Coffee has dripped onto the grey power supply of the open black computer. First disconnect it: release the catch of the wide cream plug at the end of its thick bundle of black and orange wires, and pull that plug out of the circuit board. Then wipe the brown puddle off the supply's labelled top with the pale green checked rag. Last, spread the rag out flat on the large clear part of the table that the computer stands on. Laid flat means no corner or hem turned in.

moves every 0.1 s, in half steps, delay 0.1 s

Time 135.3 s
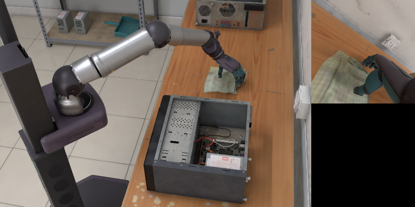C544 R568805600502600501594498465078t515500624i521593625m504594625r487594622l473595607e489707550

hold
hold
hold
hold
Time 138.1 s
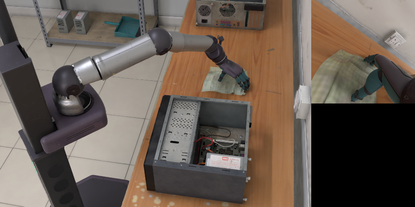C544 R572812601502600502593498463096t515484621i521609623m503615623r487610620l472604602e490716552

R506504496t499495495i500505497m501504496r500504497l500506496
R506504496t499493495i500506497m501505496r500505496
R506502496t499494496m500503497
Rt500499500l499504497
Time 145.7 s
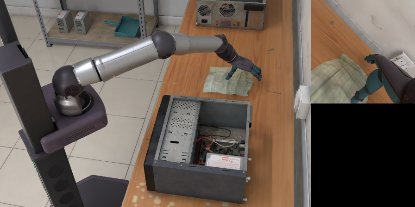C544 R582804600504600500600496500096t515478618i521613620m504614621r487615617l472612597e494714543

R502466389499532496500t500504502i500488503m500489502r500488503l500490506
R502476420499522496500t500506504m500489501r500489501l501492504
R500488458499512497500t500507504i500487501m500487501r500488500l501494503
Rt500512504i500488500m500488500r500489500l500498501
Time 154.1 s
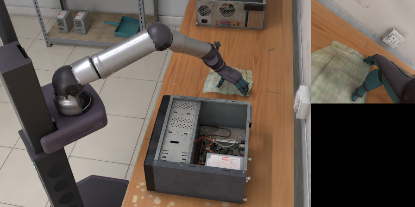C544 R569812591504600505595498469096t515485622i521607624m504610624r487609620l472607601e491706544

R504506495t500495496i500507496m500506496r500505498l500504497
R504506495t500497498i500504497m500503498r500502499
R504506495500502500500t500492494i500510494m500503498r500504498l500504497
R504506493500504500500t500493495i500510492m500503498r500505496l500504497
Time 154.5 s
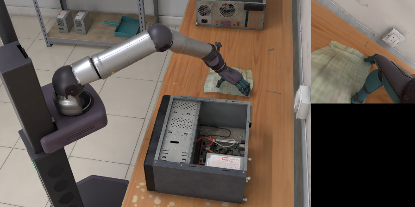C544 R570813591503600505595498468096t515480619i521609623m504615620r488614618l472609599e492707544

R504506493t499494496i501511490l500504496
R504504493500504500500t500499499i501509490m500504497r500505496l500505496
R504504495500504500500t500499500i500504497r500503498
R504504495502504501500t501498499i500502500m500505496r500504497l499506494
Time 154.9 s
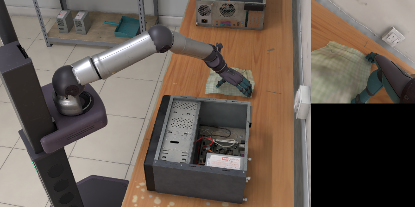C544 R571814590504600505594498466096t515474615i521620614m504619618r487619614l473613596e492708545

R504504495502504501500
R504504495502504501500t501498499m500502499l499503497
R501502496t500498499
Rm500499501
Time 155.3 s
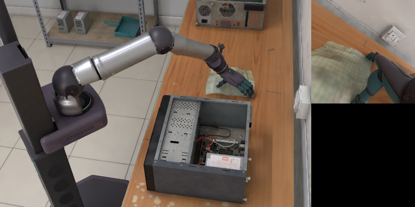C544 R572814589503600506593499464096t515471613i521622614m504624614r487623611l472616593e492709544

hold
hold
R500484506500498500500t500501500m499498501
R502468518500494500500
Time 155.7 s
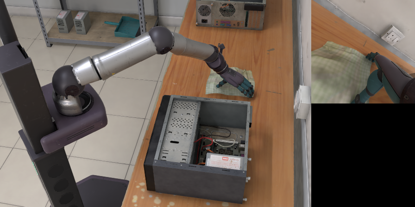C544 R572814589504600506593499464096t515470613i521622614m504623614r487623611l472617592e492710544

R506464551500486500500r500497503l500499501
R513472580498478499500t500507504i500497502m500499501r500495504l500497503
R513486604497472501500t500502501i500496503m500496503r500496503l500495504
R517490611500470500500t500507505i500489508m500489508r500494504l500495504
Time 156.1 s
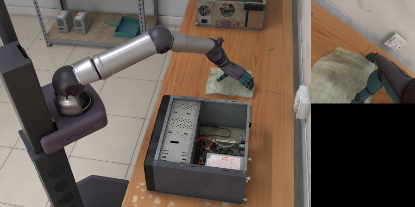C544 R573810598503600505596499472096t515474615i521620615m504621616r487619614l472615594e492710546

R516492613500468500500t500508505i500489507m500489507r500495503l500495504
R517492605500470500500t500511506i500495503m500499500r500495503l500498502
R511494572500478500500t500518506i499492502m500496500r500495503l500496503
R505496535t500496498i500498501m500498502
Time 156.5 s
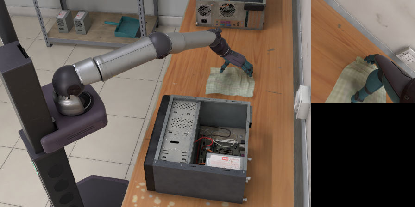C544 R576808615501600505599499488096t515481620i521610621m504612622r488614617l472610598e490722555

Rt500496499m500497503r500497502
Rt500497499i500503499m500502499
Rt500520505i500493502m500496500
Rt500502501i500501500m500499500
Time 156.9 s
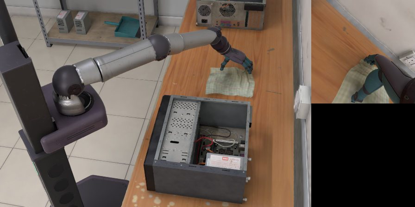C544 R577808620501600505600499493096t515484621i521609622m504611622r488610620l472607600e489727558

Rt500511502i500494502m500495502
R499502497t501521502i500489503m500493502
R499512497t500494498i500502499m500502500
R499520497t500486497m500503500
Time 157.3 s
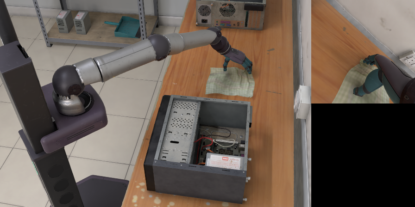C544 R577808620501600505600499493083t515504625i521599625m504605624r488610620l472607600e489727558

R498524499
R498518499i500503499
hold
R499506497t500497499i500503499m501503499r500502499l500502498
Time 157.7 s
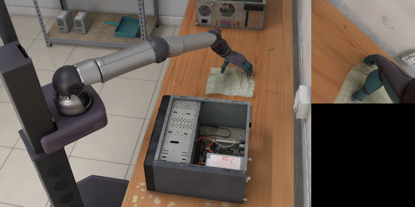C544 R577812620502600505600499493096t515485621i521609622m503609624r488610620l472607600e488730559

R501506496500500500500
R503508497500498500500t500496498i500504498m501506497r500504497l500504497
R503506497t500497498m501506497
R503506497t500495496i500504497m500507495r500505497l500504497
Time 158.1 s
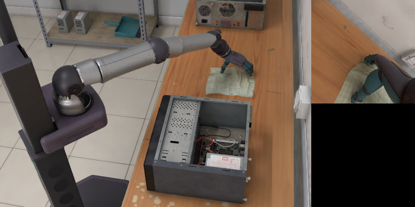C544 R578812620502600505600498493096t515481620i521612621m504613622r488613618l472610598e488731559

R503506497500498500500i500503498m500504498
R503506499t500495496i500505497m500503498r500504497l500504497
R504504499500496500500t499496496i500503498m500501500r500503498
R504504499500496500500t499494495i500504497m500503498r500504497l500503497
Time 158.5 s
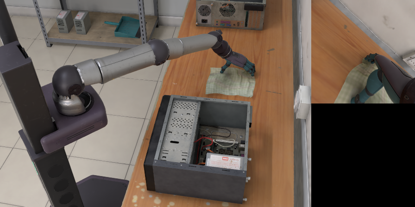C544 R579813620502600505600498494096t515477616i521616618m504618618r488617616l472614595e487734560

R504504499t500497498l500502498
R504506499502496501500t503497498i500504497m500504496r500504497l500503497
R504504499t502499500m500504497
R504504499501496503500t501497499i500504497m500505495r500504497l499504496
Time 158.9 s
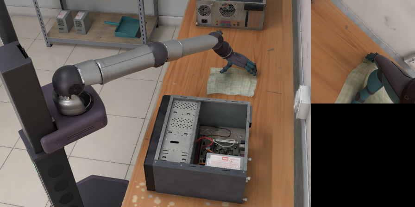C544 R580814621502600505600498496096t515471613i521620615m504622615r487622612l472616593e486737561

R503504499m500504497l499504496
R503504499500496500500t500498499m500501499
Ri500501499m500499501
hold
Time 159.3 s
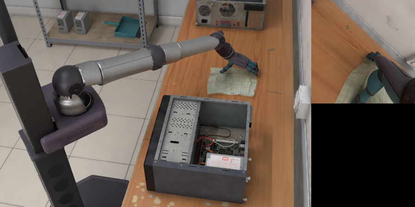C544 R581815621501600506600500498096t515468611i521624612m504626612r487625610l471620589e484742563

Rm500498502
Rt500501501
hold
hold
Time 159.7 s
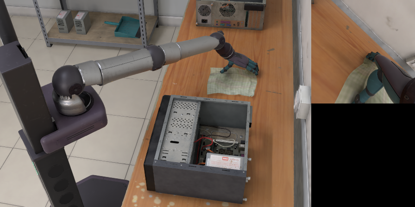C544 R581815621501600505600499498096t515468611i521624612m504625613r487625610l471621589e484743564

Rt500502500
hold
Rt500502501m501498501
hold
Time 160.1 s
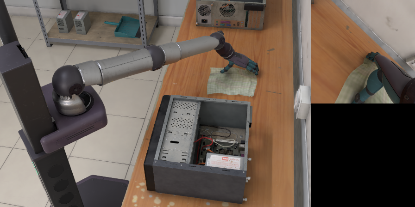C544 R581815621502600505600499498096t515468611i521624612m504625613r487625610l471621589e484743564

R495500496t500503502i500499501r500495504l501496504
R495486496t500508505i499496503m500496502l501495505
R495468496500500500500t500511506i499494503r500495504
R493452489499500497500t500509505
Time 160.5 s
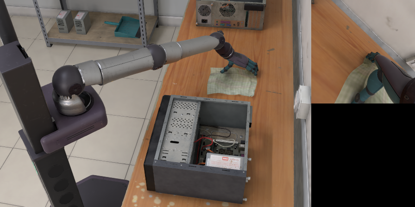C544 R581814621501600505600499499096t515472613i521622614m504623614r487621613l472617593e485742563

R484444478500498494500t500495497i500504498m500503499r500500499l500501499
R478446467499498491500r500506495l499505495
R471446456499498489500
R461438447498496487500e498364457
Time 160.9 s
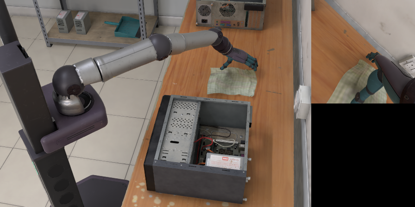C544 R579805618505600505600495499096t515471613i521624613m504624614r487623611l471619591e490725555

R452426431500494483500
R445418420498494480500
R443416415498494480500
R442416417498494480500
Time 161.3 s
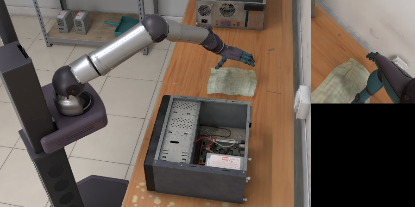C544 R572793607516599505599484502096t515469612i521624612m504625613r487626609l471621589e488699548

R442416417498494480500
R441416419496494480500
R443416419496494480500
R443416419496494480500
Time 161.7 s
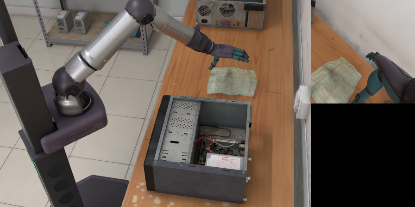C544 R563779593528596504596472506096t515469612i521624612m504625613r487626609l471621589e478678542

R448424425498494480500
R463448447
R481474476
hold
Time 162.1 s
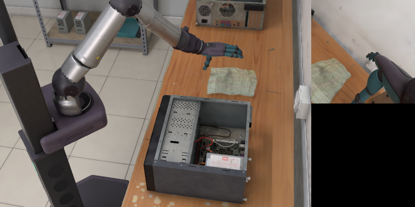C544 R555767581538593504592462509096t515469612i521624612m504625613r487626609l471621589e468664534

hold
hold
R499498497
hold
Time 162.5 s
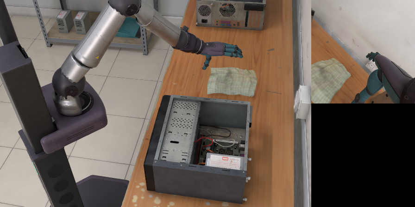C544 R555767582537593504592463509096t515469612i521624612m504625613r487626609l471621589e467663534

hold
hold
hold
hold
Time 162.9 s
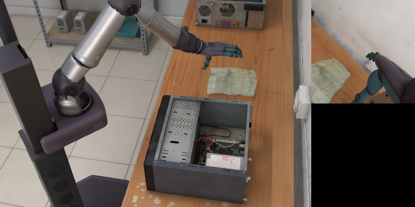C544 R555767582537593504592463509096t515469612i521624612m504625613r487626609l471621589e467663534

hold
hold
hold
hold
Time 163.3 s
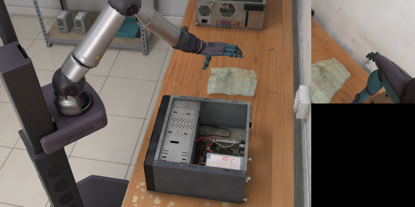C544 R555767582537593504592463509096t515469612i521624612m504625613r487626609l471621589e467663534

hold
hold
hold
hold
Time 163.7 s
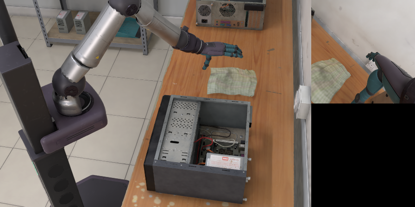C544 R555767582537593504592463509096t515469612i521624612m504625613r487626609l471621589e467663534

done
